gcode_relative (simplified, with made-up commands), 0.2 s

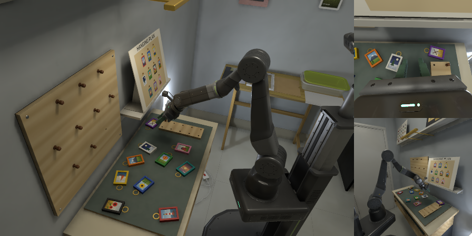R 533 -331 155, 60 -25 -76, -31 -95 7, 29. Base. Camera 574 741 953, -10 -80 -59, -100 8 6

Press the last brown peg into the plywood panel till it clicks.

G91 G1 X-13.4 Y-42.5 Z-14.2 A3.0 B5.9 C-1.2 S29.2
